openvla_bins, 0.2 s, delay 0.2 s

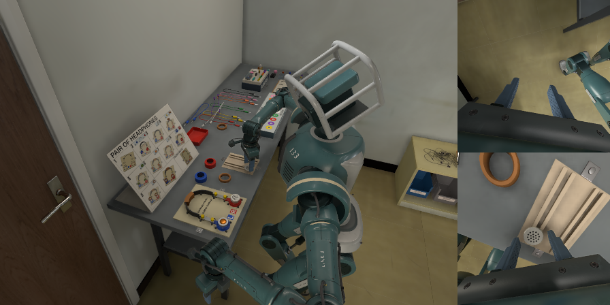R 95 59 1394, 0 78 62, -32 -59 74, 54. L -37 423 887, -1 78 62, 74 -41 53, 57. Base. Camera 950, 0 -78 -62

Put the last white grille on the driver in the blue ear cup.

128 128 128 128 128 128 79 128 128 128 128 128 128 132 128 128 128
